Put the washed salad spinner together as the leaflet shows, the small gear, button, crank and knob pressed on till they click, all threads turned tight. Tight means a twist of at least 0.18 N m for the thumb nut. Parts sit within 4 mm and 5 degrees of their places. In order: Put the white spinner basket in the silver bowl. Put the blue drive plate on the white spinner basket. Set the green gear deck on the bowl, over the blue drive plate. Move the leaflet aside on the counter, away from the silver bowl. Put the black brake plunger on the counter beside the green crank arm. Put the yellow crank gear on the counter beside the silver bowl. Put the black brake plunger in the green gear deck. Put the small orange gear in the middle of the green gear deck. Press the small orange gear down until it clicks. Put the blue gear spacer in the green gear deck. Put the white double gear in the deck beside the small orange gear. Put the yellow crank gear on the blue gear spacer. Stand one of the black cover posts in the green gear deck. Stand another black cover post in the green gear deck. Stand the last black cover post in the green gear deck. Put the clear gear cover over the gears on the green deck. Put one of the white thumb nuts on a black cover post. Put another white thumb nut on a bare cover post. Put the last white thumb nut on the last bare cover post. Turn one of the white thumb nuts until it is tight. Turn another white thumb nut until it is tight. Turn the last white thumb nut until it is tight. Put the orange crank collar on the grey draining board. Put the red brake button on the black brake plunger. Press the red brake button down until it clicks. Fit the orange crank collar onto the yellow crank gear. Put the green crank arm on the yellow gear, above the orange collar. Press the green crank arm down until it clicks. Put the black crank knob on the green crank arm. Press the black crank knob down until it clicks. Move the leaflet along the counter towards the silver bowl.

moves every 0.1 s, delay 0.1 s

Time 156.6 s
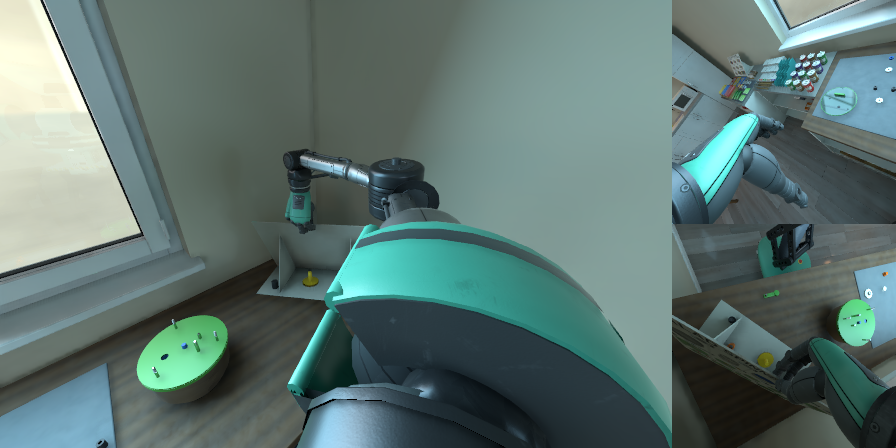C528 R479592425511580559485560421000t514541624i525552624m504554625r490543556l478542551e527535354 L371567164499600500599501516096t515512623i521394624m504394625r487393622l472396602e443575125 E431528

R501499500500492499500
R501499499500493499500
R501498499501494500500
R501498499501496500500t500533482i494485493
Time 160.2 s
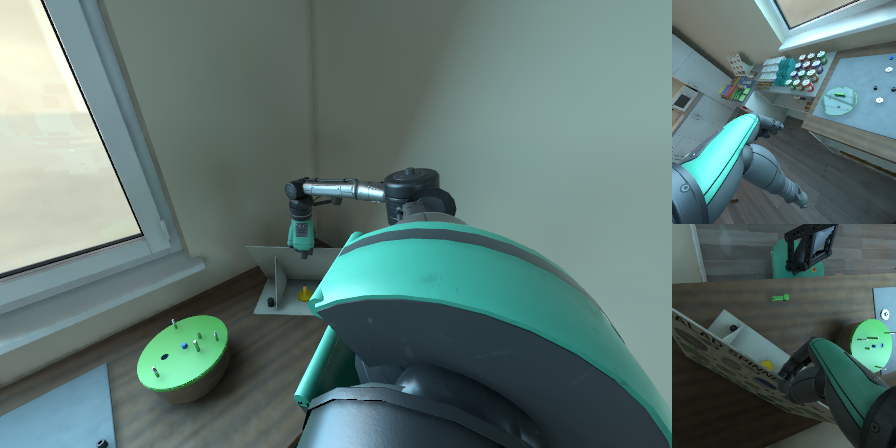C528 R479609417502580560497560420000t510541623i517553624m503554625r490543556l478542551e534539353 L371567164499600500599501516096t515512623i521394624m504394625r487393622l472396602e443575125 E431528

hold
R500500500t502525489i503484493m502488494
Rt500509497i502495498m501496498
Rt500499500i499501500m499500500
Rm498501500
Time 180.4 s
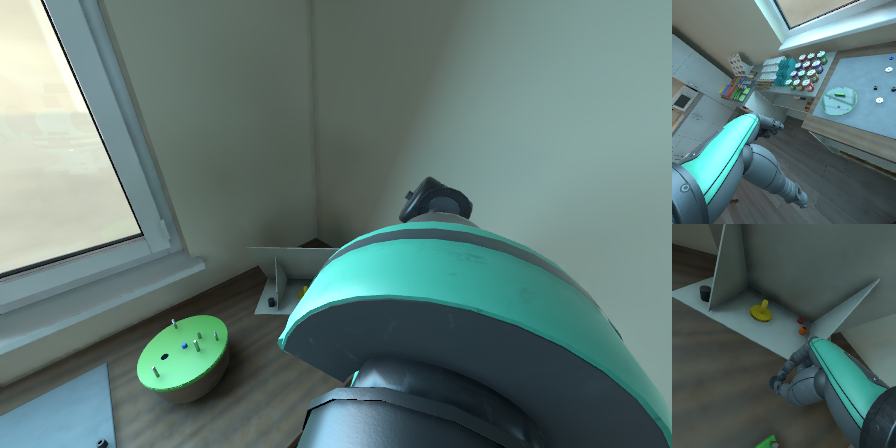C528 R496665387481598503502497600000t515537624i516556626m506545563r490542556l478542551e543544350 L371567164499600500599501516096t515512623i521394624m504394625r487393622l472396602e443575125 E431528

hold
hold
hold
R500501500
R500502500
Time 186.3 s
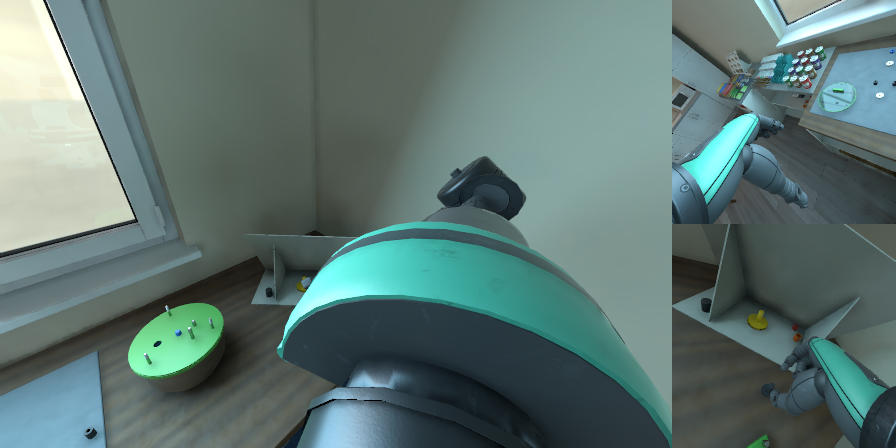C528 R498644387481598504502496600020t515522625i515571626m506544574r490540566l479539559e559533342 L373567163499600500599501516096t515512623i521394624m504394625r487393622l472396602e444577126 E431528

Re509509490 L500521500500500499500e497524502
Re508508490 L500522500e497525503
Re507508490 L500523500e498525503
R500499500e506508490 L500523500e499526503
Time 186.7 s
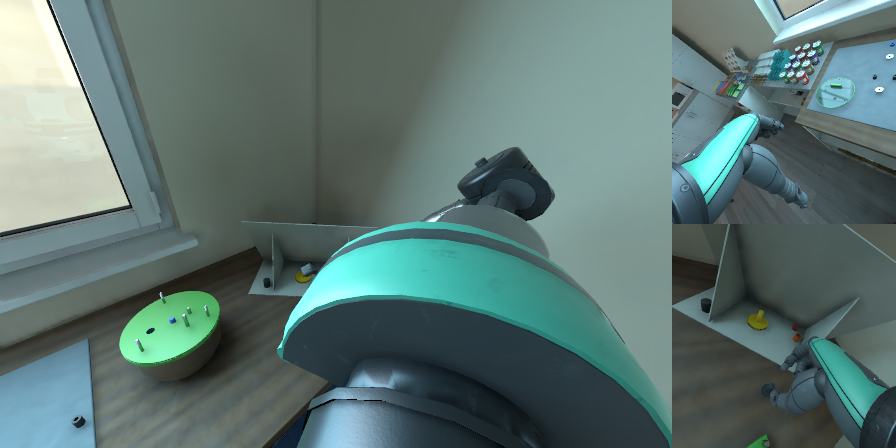C529 R500635386481598504502496600020t515522625i515571626m506544574r490540566l479539559e564527338 L375567162500600500599500516096t515512623i521394624m504394625r487393622l472396602e445578126 E431528

Re505507490 L500524500e499526503
Re504506490 L500523499e499526503
Re503506490 L500523499e498526503
Re502506489 L500521500e497525503
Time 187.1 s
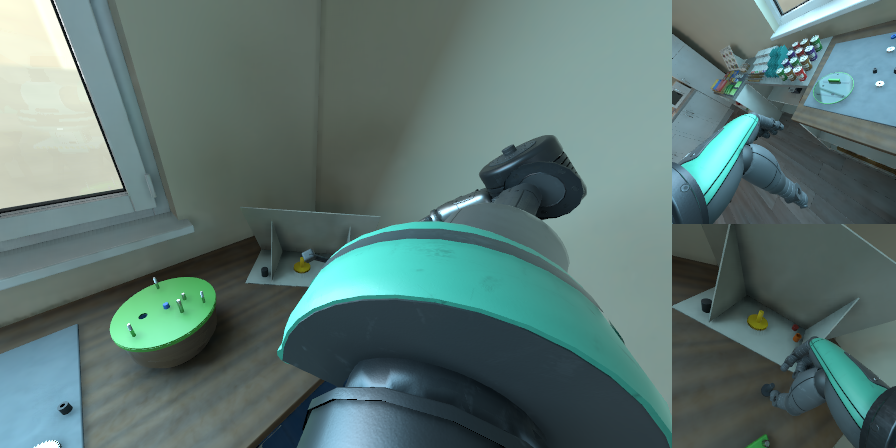C529 R503625385481598504502496600020t515522625i515571626m506544574r490540566l479539559e569521332 L378567161500600500599500516096t515512623i521394624m504394625r487393622l472396602e447579127 E431528

R500500500499500500500e501506489 L500521500e496524502
R500500500e500505488 L500521500e496525502
Re498505488 L500521500e495525503
Re497504487 L499520500e495524502
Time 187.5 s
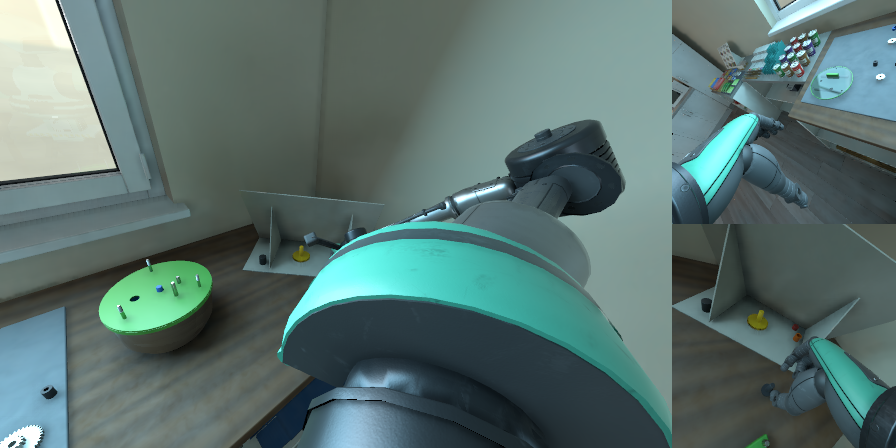C530 R507616383481598503502497600020t515522625i515571626m506544574r490540566l479539559e573514326 L381567160500600500599500516096t515512623i521394624m504394625r487393622l472396602e450580126 E431528

Re496504487 L500519500e495522500
Re494503486 L500518500e495520498
Re493502486 L500516500e495518498
Re493502488 L500515500e497515498
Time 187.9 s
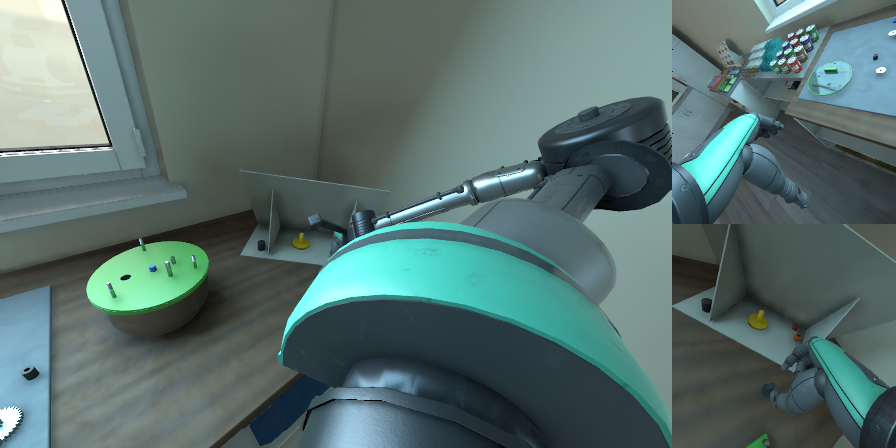C531 R511605382481598504502497600020t515522625i515571626m506544574r490540566l479539559e576505319 L385565159500600500599500515096t515512623i521394624m504394625r487393622l472396602e452579125 E431528

R500500500e494501491 L500512500e499513498
R500501500e494501493 L501511499e500510498
Re494501494 L501509500e500509498
L500507500e499507499
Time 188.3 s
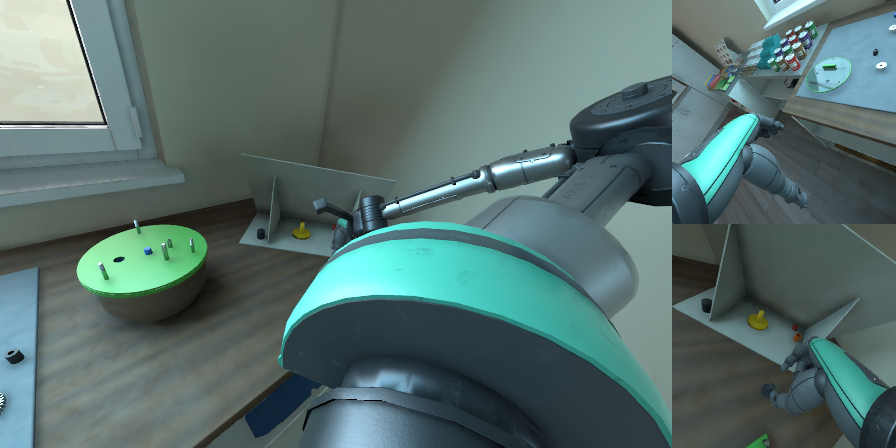C531 R515598381481598504502497600020t515522625i515571626m506544574r490540566l479539559e577498313 L388563157500600500599500515096t515512623i521394624m504394625r487393622l472396602e454578123 E431528

L500505500e500505499
hold
hold
hold
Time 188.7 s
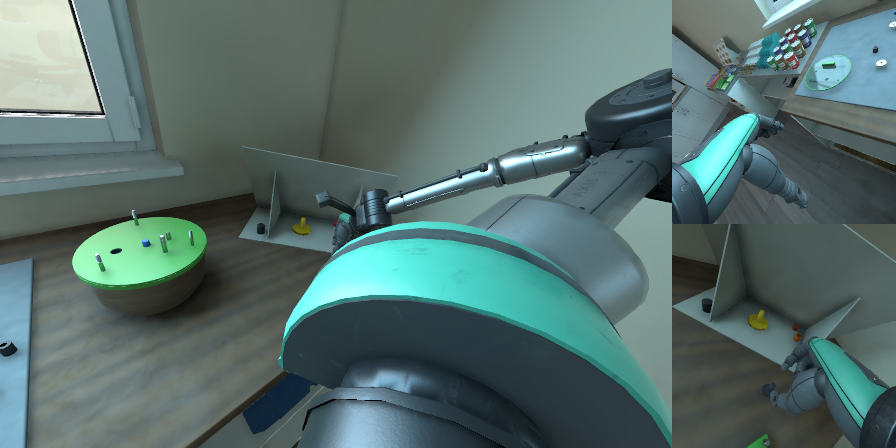C531 R516595380481598503502497600020t515522625i515571626m506544574r490540566l479539559e576496311 L390562157500600500599500515096t515512623i521394624m504394625r487393622l472396602e455577122 E431528

hold
hold
R493497502500497498500t500502500i500497500
R486493505500494497500i500496499
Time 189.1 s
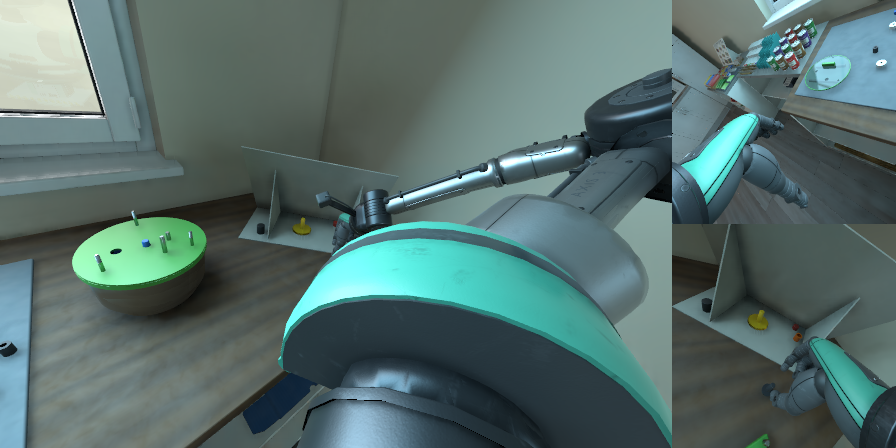C531 R516596380481598503502497600020t515522625i515571626m506544574r490540566l479539559e576496311 L390562157500600500599500515096t515512623i521394624m504394625r487393622l472396602e455577122 E431528

R482493507500490494500t501508498i501491498m500500499r500500499l500500499
R481496508501487491500t500501500i500498500m499500500r500500501l500500501
R482499507501484490500t500506499i500494499m500500499r500500499l500500499
R483501505502483490500t499499501i499502501m500500501r500500501l500500501
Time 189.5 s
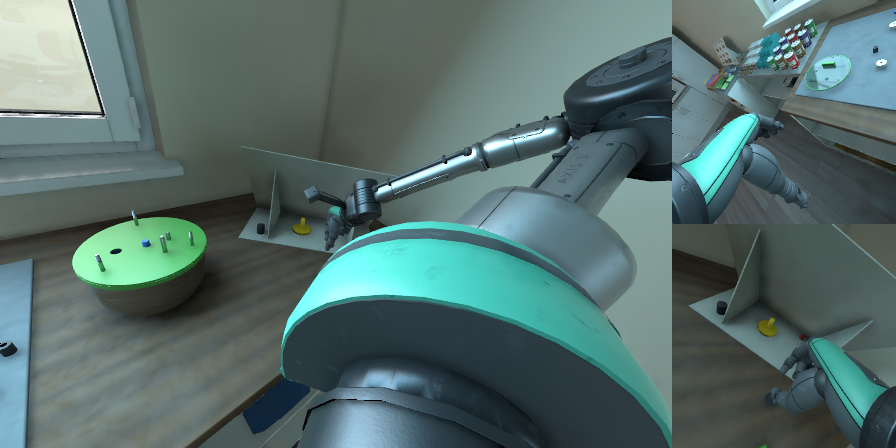C531 R510593382489599502489497599012t516527624i516565625m506544573r490540565l479539559e570492315 L390562157500600500599500515096t515512623i521394624m504394625r487393622l472396602e455577122 E431528

R484500505503483490500t500503499i500497499l500500499
R485501505503484491500t500499501i500503501l500500501
R486501505503484491500
R486501504504484491500
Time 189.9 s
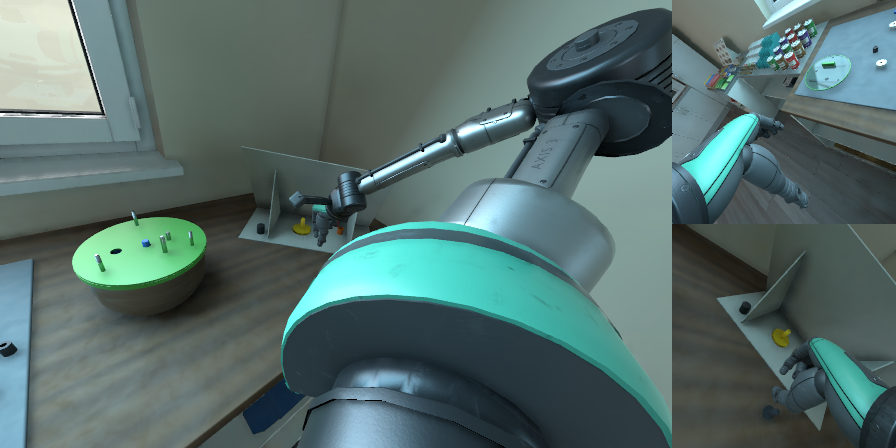C531 R504594385502600504465497594010t515529624i515564625m506544574r490540566l478539559e563490321 L390562157500600500599500515096t515512623i521394624m504394625r487393622l472396602e455577122 E431528

R486501504505484491500
R487501504505483491500
R488501503506483492500
R488502503506484492500
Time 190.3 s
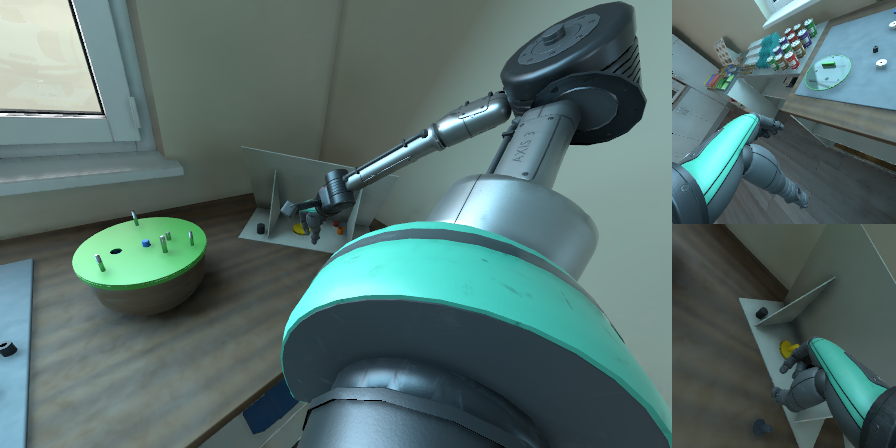C531 R498594387514598512444498583013t515527625i516567626m506544574r490540566l478539560e557489324 L390562157500600500599500515096t515512623i521394624m504394625r487393622l472396602e455577122 E431528

R487502503507484493500
R487502504507484493500
R487502503507483494500
R487503503508483494500
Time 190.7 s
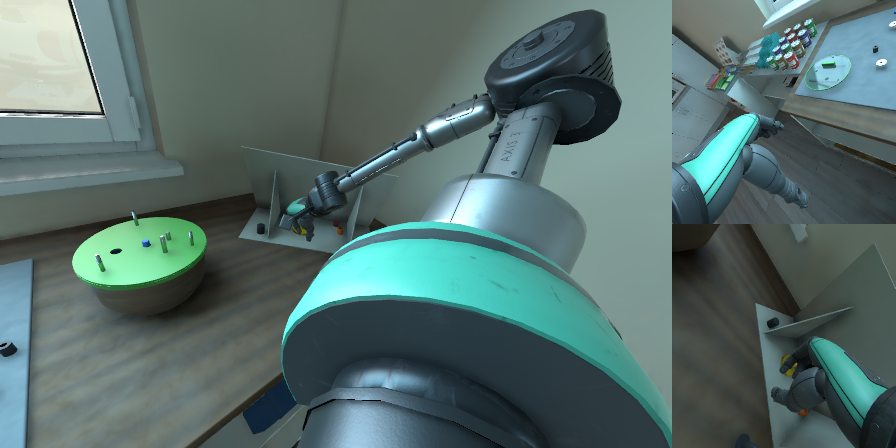C531 R493595388520595526426497567013t515527625i516567626m506544574r490540566l478539560e555491327 L390562157500600500599500515096t515512623i521394624m504394625r487393622l472396602e455577122 E431528

R487503503508484494500
R486504504508484495500
R484505505509483495500
R483506505509484496500
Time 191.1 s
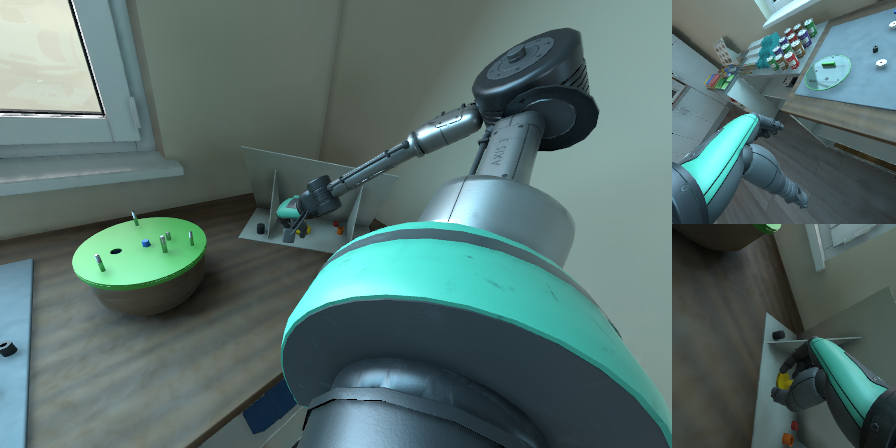C531 R488596390520589541412498547013t515527625i516567626m506544574r490540566l478539560e555494331 L390562157500600500599500515096t515512623i521394624m504394625r487393622l472396602e455577122 E431528

R484508505507489498500
R487509505504493499500
R492506503
R497502501
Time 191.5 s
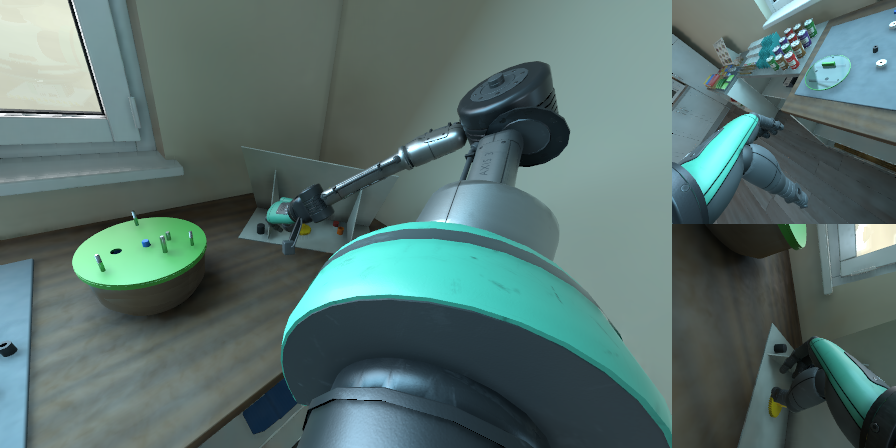C531 R481599393515584552405498531013t515527625i516567626m506544574r490540566l478539560e555501335 L390562157500600500599500515096t515512623i521394624m504394625r487393622l472396602e455577122 E431528

hold
hold
R503504504503500499500
R505508510507500498500
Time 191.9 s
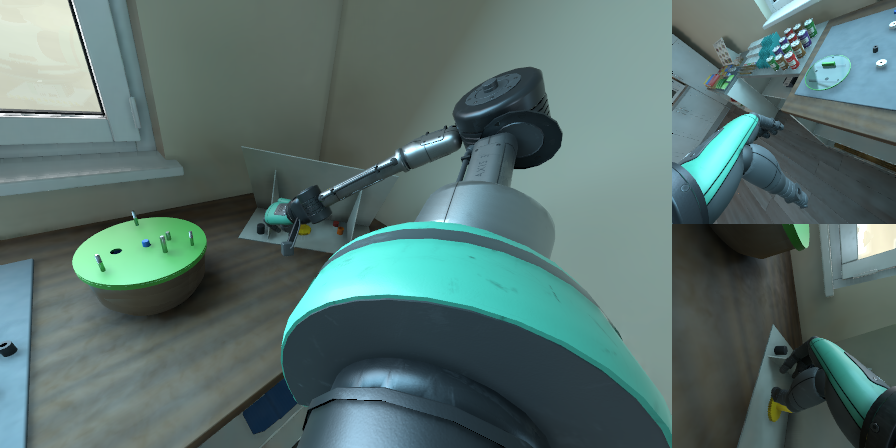C531 R481600393515584553405498531013t515527625i516567626m506544574r490540566l478539560e555502336 L390562157500600500599500515096t515512623i521394624m504394625r487393622l472396602e455577122 E431528

R507510515511500496500
R508510517513500495500
R508509519515500495500
R507508520514500496500
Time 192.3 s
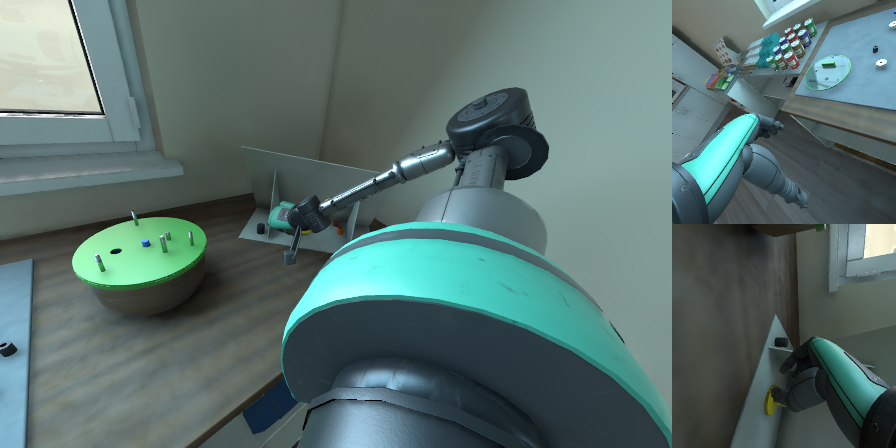C531 R483603399519575563405498530013t515527625i516567626m506544574r490540566l478539560e556508339 L390562157500600500599500515096t515512623i521394624m504394625r487393622l472396602e455577122 E431528

R507507522509500497500
R508507522
R507505519
R505503513
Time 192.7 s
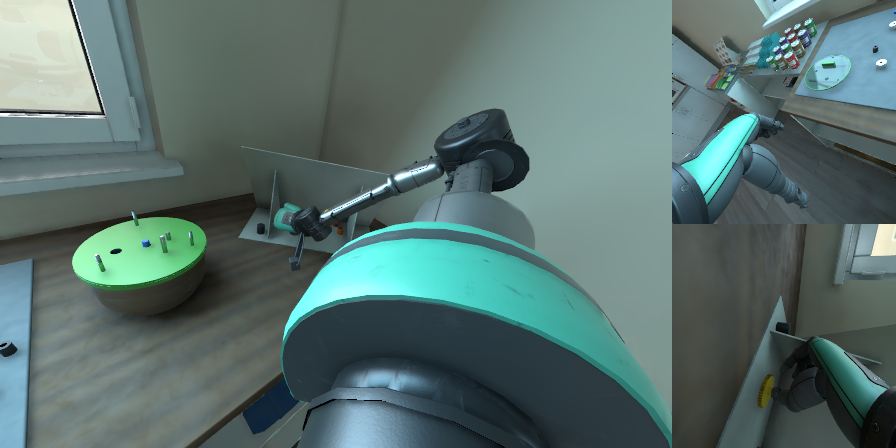C531 R486606408522565573405499530013t515527625i516567626m506544574r490540566l478539560e555514341 L390562157500600500599500515096t515512623i521394624m504394625r487393622l472396602e455577122 E431528

R502501506
R501500502
hold
hold
R502501506503497499500
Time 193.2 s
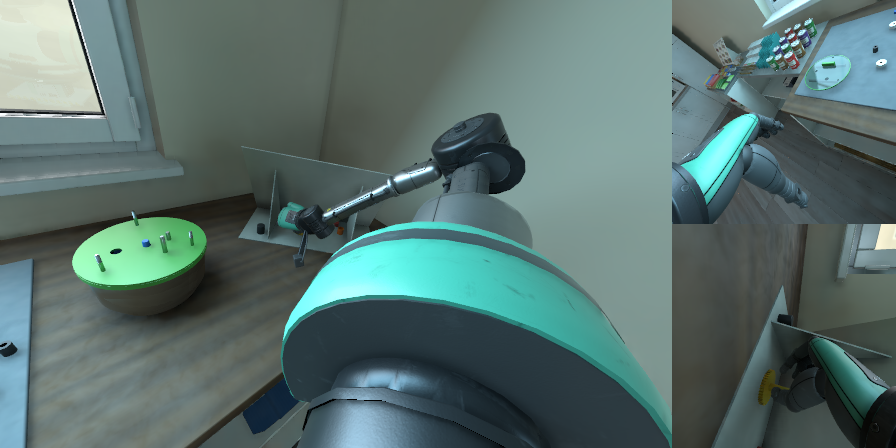C531 R488607412522565573405498530013t515527625i516567626m506544574r490540566l478539560e555515342 L390562157500600500599500515096t515512623i521394624m504394625r487393622l472396602e455577122 E431528

R504503512505494498500
R505504516506493498500
R505504517506493499500
R505504518504495499500
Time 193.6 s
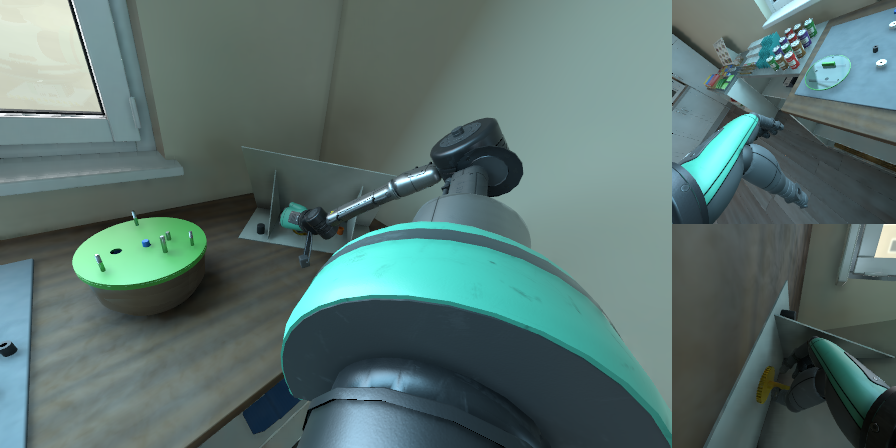C531 R489608416518560578403499524013t515527625i516567626m506544574r490540566l478539560e555517342 L390562157500600500599500515096t515512623i521394624m504394625r487393622l472396602e455577122 E431528

R504504518
R503504513501500500500
R502503509
hold
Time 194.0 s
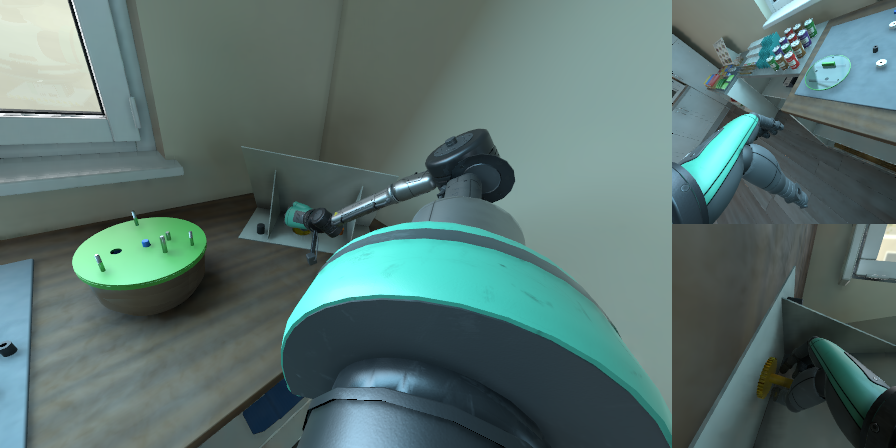C531 R490610423516557581402499520013t515527625i516567626m506544574r490540566l478539560e555521343 L390562157500600500599500515096t515512623i521394624m504394625r487393622l472396602e455577122 E431528

hold
hold
hold
Rt500505500i500496500
Rt500507500i500494500
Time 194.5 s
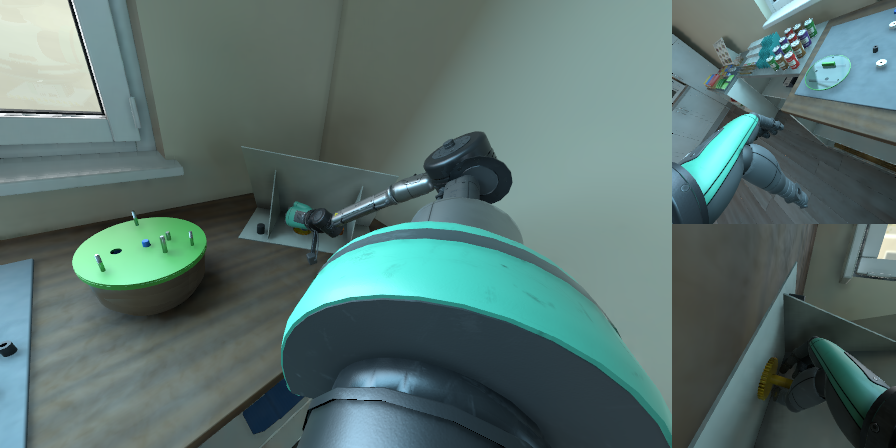C531 R491610424516557581402499520013t515527625i516567626m506544574r490540566l478539560e555522344 L390562157500600500599500515096t515512623i521394624m504394625r487393622l472396602e455577122 E431528

Ri500494500
Rt500506500i500493500
Rt500501499i501493499
Rt500500499i501493499
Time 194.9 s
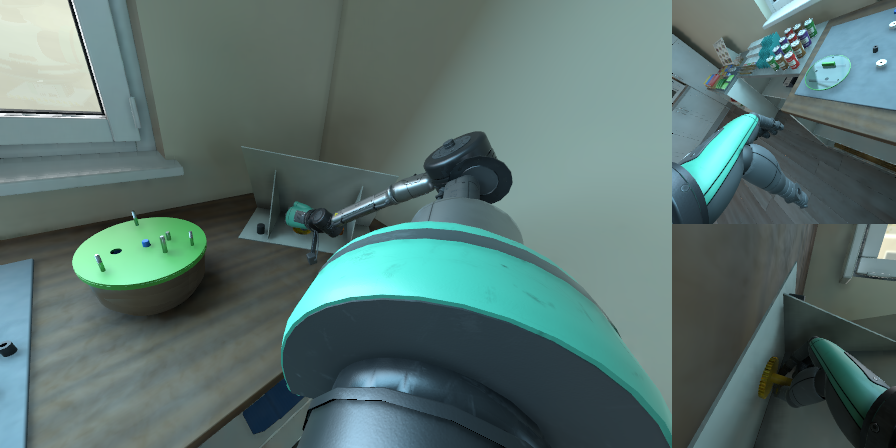C531 R491610424516557581402499520003t515533625i516559626m506544574r490540566l478539560e555522344 L390562157500600500599500515096t515512623i521394624m504394625r487393622l472396602e455577122 E431528

Ri501494499
Ri500496500
Ri500497500
Rt501507498i501496498m500500499r500500499l501500499
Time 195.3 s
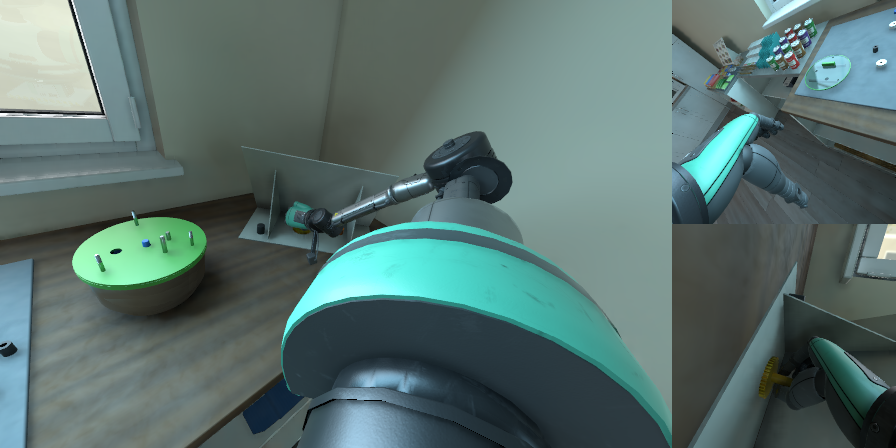C531 R491610424516557581402499520001t515532624i516553625m506544574r490540566l478539560e555522344 L390562157500600500599500515096t515512623i521394624m504394625r487393622l472396602e455577122 E431528

Rt502513496i502490495m500500497r500500497l501500497
hold
Ri501493497m500500497r500500497
R500498499t501511497m500500497r500500497l501500497
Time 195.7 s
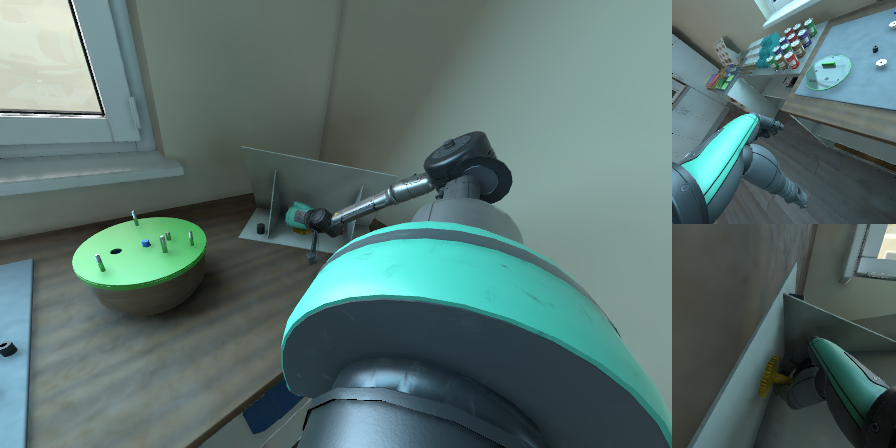C531 R491610424516557581402499520000t515535623i517549623m506544572r490540564l479539557e555522344 L390562157500600500599500515096t515512623i521394624m504394625r487393622l472396602e455577122 E431528

R500497498m500500497
R499496496i501493497m500500497r500500497
R498496492i501492497m500500497r500500497l500500498
R497495488m500500497l500500498
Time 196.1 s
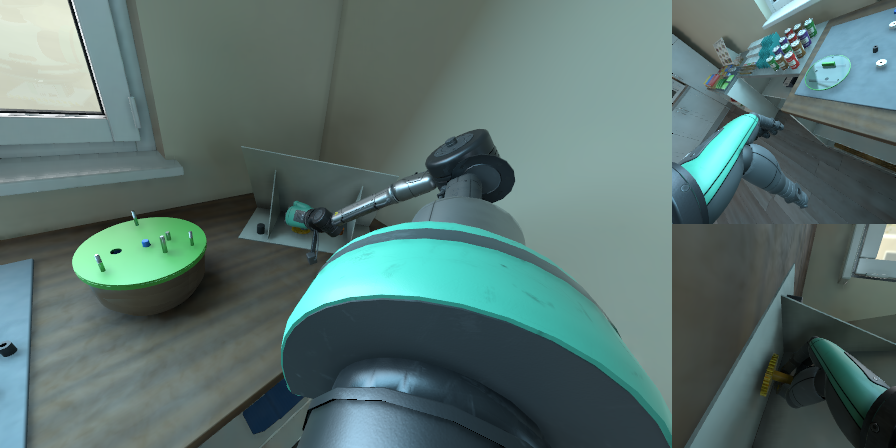C531 R490609423516557581402499520000t515538623i517550624m506544568r490540561l479539555e555521343 L390562157500600500599500515096t515512623i521394624m504394625r487393622l472396602e455577122 E431528

R497495485m500500497r500501497l500500498
R496494482t501509497m500500497l500501498
R495494479
R495493477m500501498r499501499
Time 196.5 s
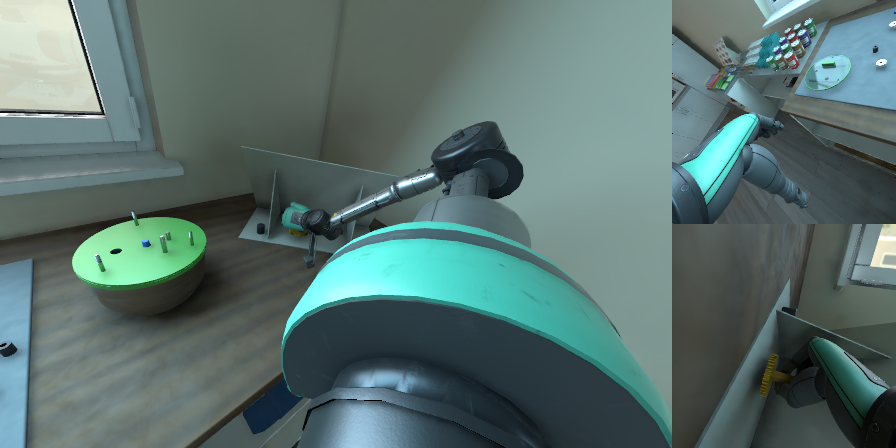C531 R489607416516557581402499520000t515538623i517549624m506544564r490541558l479540552e556518342 L390562157500600500599500515096t515512623i521394624m504394625r487393622l472396602e455577122 E431528

R494494475l500501499e499487496
R494493474r500501499
R494493473r500501499l500501499
R494493475
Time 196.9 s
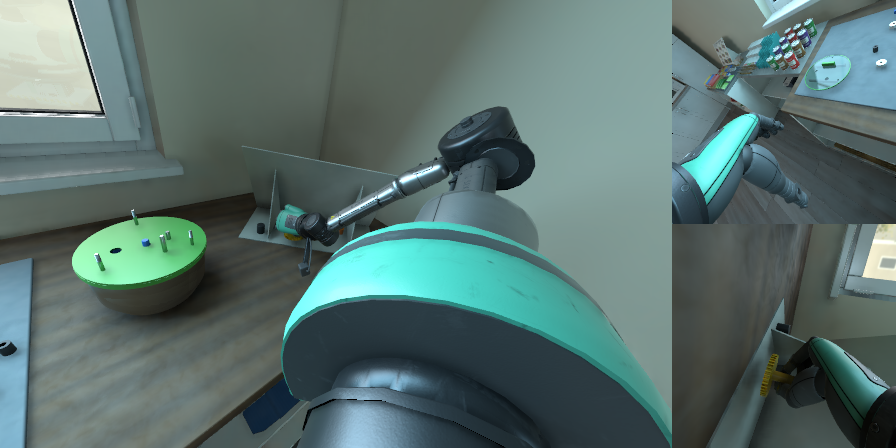C531 R487604406516557581402499520000t515538623i517549624m506545563r490542557l478541551e556513340 L390562157500600500599500515096t515512623i521394624m504394625r487393622l472396602e455577122 E431528

R495494478r500502499
R496495482
R496495485
R497497491
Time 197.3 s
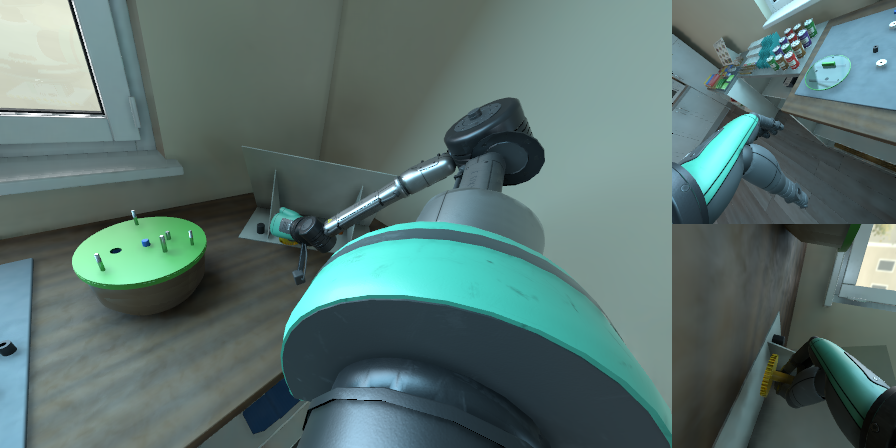C531 R485601397516557581402499520000t515538623i517549624m506545563r490543556l478541551e557510339 L390562157500600500599500515096t515512623i521394624m504394625r487393622l472396602e455577122 E431528

hold
R501500500
hold
hold
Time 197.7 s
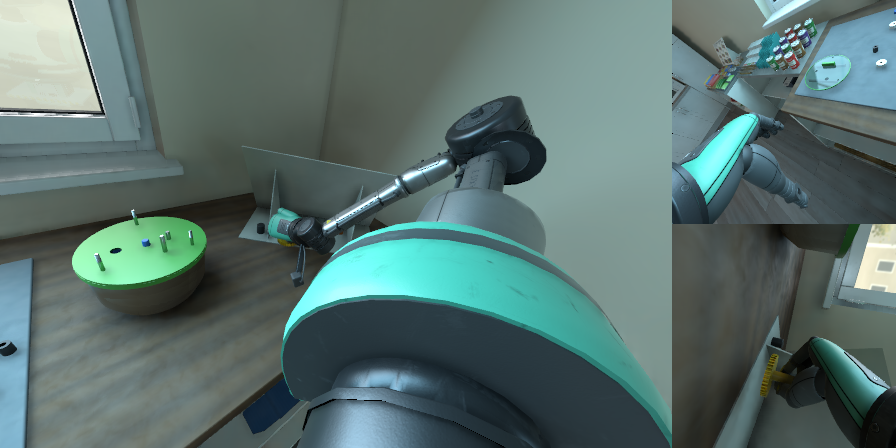C531 R484601395516557581402499520000t515538623i517549624m506545563r490544556l478541551e557509339 L390562157500600500599500515096t515512623i521394624m504394625r487393622l472396602e455577122 E431528

hold
R496500494500497500500
R492500487500494500500
R489499482500491500500
R488499480499489500500
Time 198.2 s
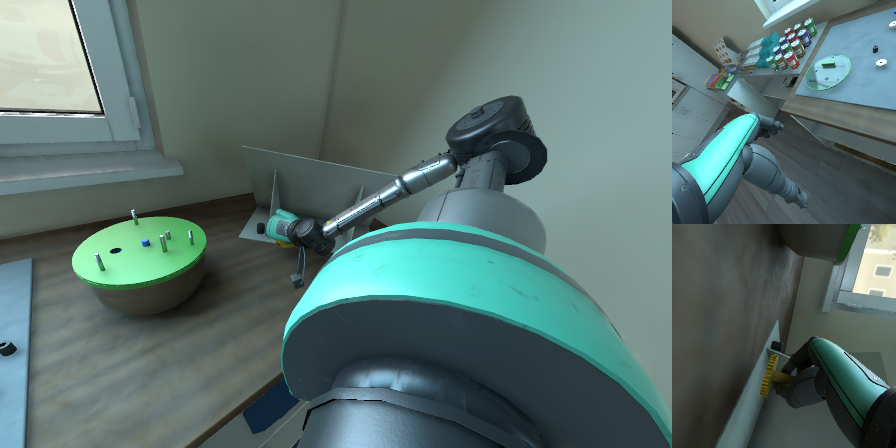C531 R482601393512557581401499516000t515538623i517549624m506545563r490544556l478541551e557509338 L390562157500600500599500515096t515512623i521394624m504394625r487393622l472396602e455577122 E431528

R488499479499487500500
R488500479500485500500
R488500480500484500500
R488500480500483500500
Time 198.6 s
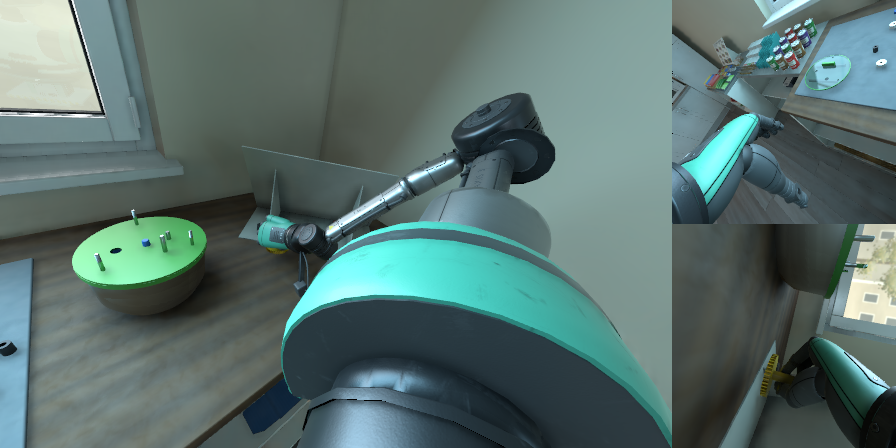C531 R477601385498557582400499498000t515538623i517549624m506545563r490544556l478541551e558508337 L390562157500600500599500515096t515512623i521394624m504394625r487393622l472396602e455577122 E431528

R488499480500482500500t501510497i501491496
R488499480499481500500
R488500480499481500500t501512496i502490495
R488500480499481501500t501513495i502488495
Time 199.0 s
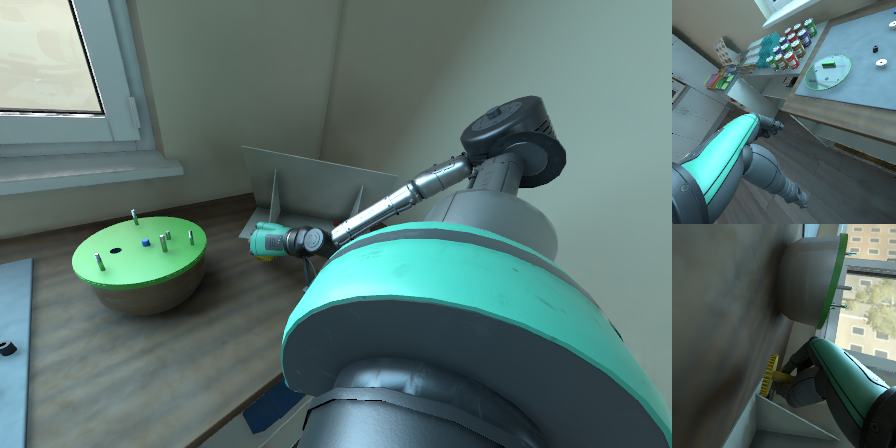C531 R471600376477557579404499473000t515538623i517549624m506545563r490544556l478541551e562508336 L390562157500600500599500515096t515512623i521394624m504394625r487393622l472396602e455577122 E431528

R488500480500482501500t502513495
R488500481500482500500
R487500480499483500500e508513500
R487499481499484500500
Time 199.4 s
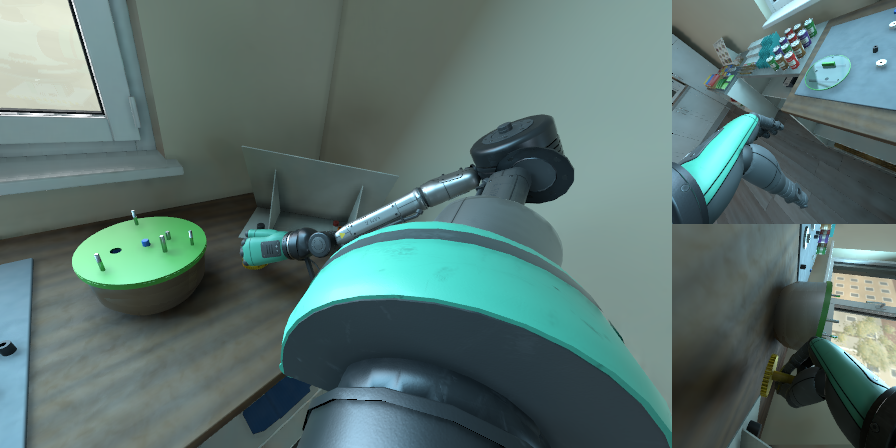C531 R465600367457557570414499449000t515539623i517549624m506545563r490544556l478541551e566513334 L390562157500600500599500515096t515512623i521394624m504394625r487393622l472396602e455577122 E431528

R487500480500485500500
R487503481500486500500
R490510485500488500500
R494517491500490500500
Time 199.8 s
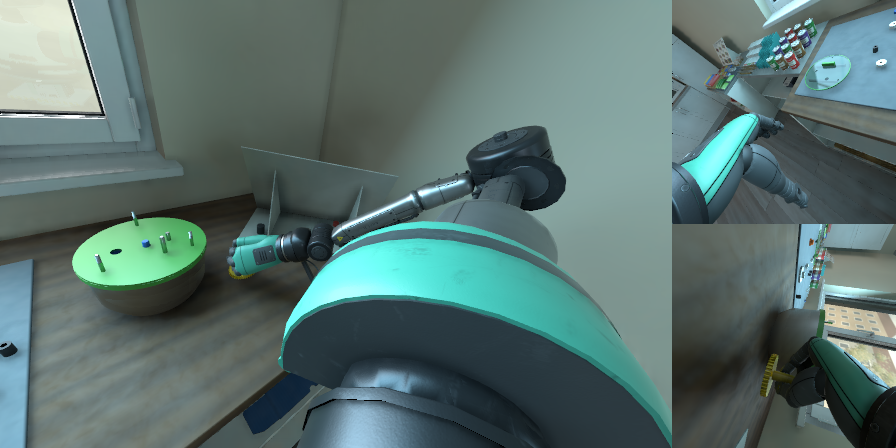C531 R459601359443557560427499432000t515539623i517549624m506545563r490544556l478541551e565516336 L390562157500600500599500515096t515512623i521394624m504394625r487393622l472396602e455577122 E431528

R497520496500494500500i502488495
R499518498
R500512500500499500500
R501506500t502514495
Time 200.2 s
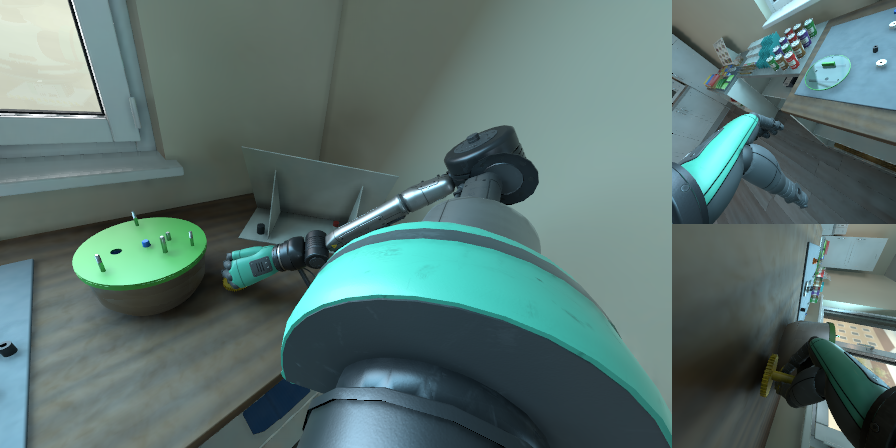C531 R458608357438557554434499425000t515539623i517549624m506545563r490544556l478541551e560518340 L390562157500600500599500515096t515512623i521394624m504394625r487393622l472396602e455577122 E431528

hold
hold
Ri502487494
hold
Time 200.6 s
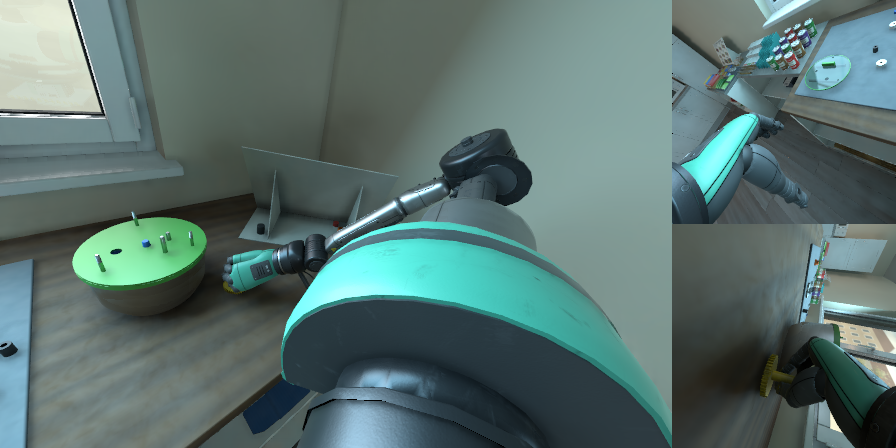C531 R458610357438557554434498425000t515539623i517549624m506545563r490544556l478541551e560519341 L390562157500600500599500515096t515512623i521394624m504394625r487393622l472396602e455577122 E431528

R500500500
R501503500
R501505500t502514495
hold
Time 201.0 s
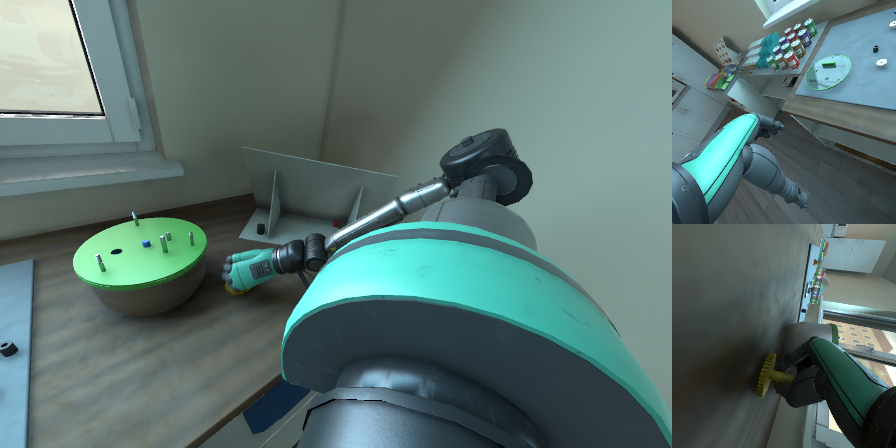C531 R457609357437556554434498425000t516539623i525545623m506545563r490544556l478541551e560519341 L390562157500600500599500515096t515512623i521394624m504394625r487393622l472396602e455577122 E431528

Rt503515495
R501505501t504515494
hold
R501504501
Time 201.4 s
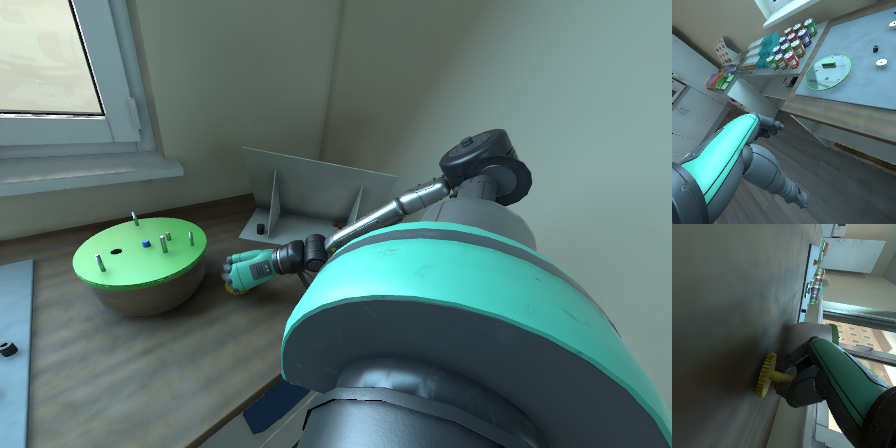C531 R457609357437556554434498425000t516538623i524545623m506545563r490544556l478541551e560519341 L390562157500600500599500515096t515512623i521394624m504394625r487393622l472396602e455577122 E431528

R501502501t504516495i495490495
R501500501t504512496i495492496
Rt501504499i497496498
Rt501498500i503498499
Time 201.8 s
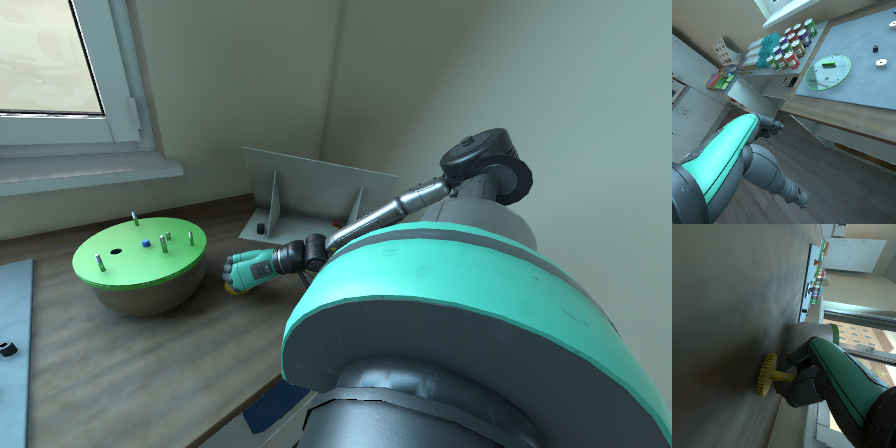C531 R458610357438557554434498425000t515539623i521547624m506545563r490544556l478541551e560519341 L390562157500600500599500515096t515512623i521394624m504394625r487393622l472396602e455577122 E431528

Rt501498500i504499499
Rt501498500i503500499
Rt501498500i502502500
Rt501493500i502510501m500499503r500498502l500499501
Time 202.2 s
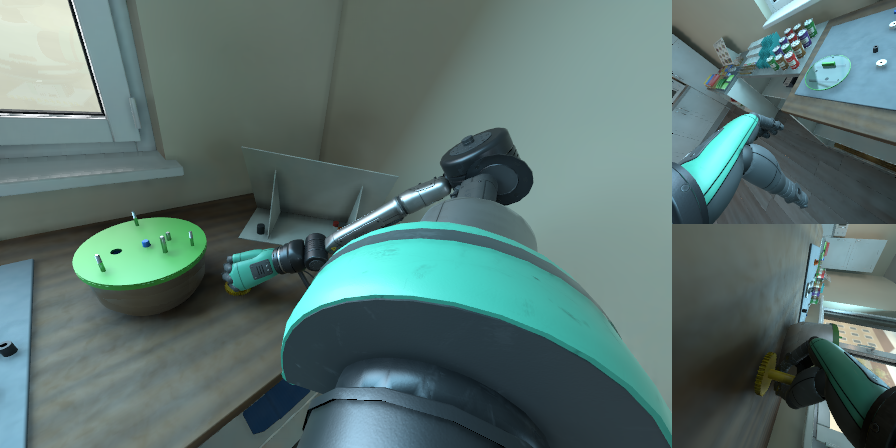C531 R458609357438557554434499425000t515536623i524547623m506545563r490544556l478541551e560519341 L390562157500600500599500515096t515512623i521394624m504394625r487393622l472396602e455577122 E431528

Rt500487501i498521503m500498507r500499504l500499503
Rt499483501i492531502m500498507r500498507l501498506
Rt499488501i487530500m500499507l500500504
Rt499494500i492514499m500500506l500500502
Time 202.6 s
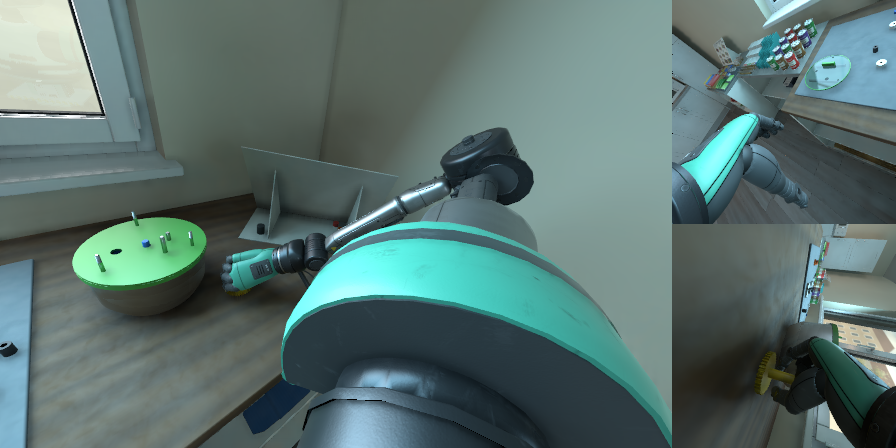C531 R458609357438557554434498425014t516525624i523565625m506543568r490542559l478540554e560519341 L390562157500600500599500515096t515512623i521394624m504394625r487393622l472396602e455577122 E431528

Rt500499500i496500500m500501507r500500502l500500502
R500501500i501494501r500500502
R500497500m500501506
R500492501i500497500r500500502l500500502
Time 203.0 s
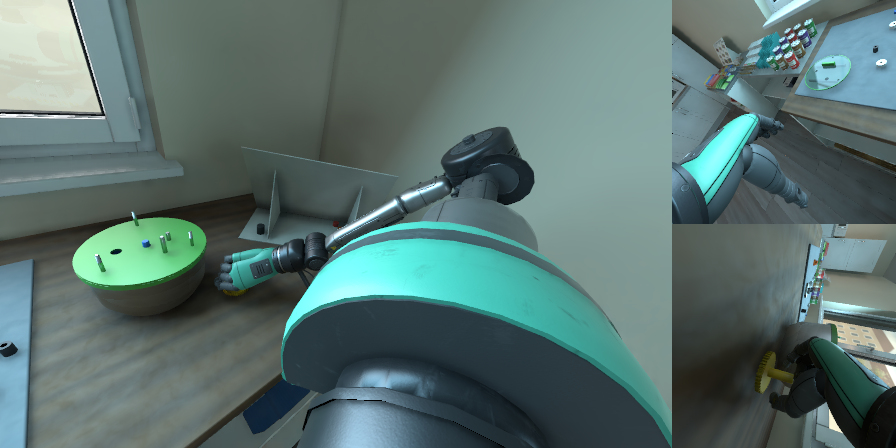C531 R458609357438557554434498425026t515519624i515577625m506543573r490541564l478540557e560519341 L390562157500600500599500515096t515512623i521394624m504394625r487393622l472396602e455577122 E431528

R500483501
R500475500m500500499r500499501e507484490 L500499499500500501500
R500472499m500500498r500499501
R499474499l501499501
